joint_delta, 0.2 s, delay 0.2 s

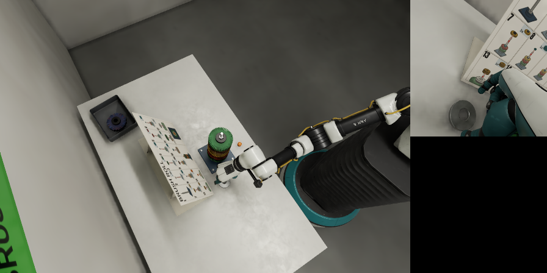R joints 45 22 64 10 -69 13, 637 -452 58, 0 1 -100, 92 -38 -1, 46, tips 16 5 124, 15 88 126, 6 43 74, -10 40 66, -22 39 59. Torso joints 287. Base. Camera 870 -367 1145, -26 -26 -93, -74 67 2

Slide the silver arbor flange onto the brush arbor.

R494496488493519499500t500500500i500501500m500500500r500500500l500500499 B500500500
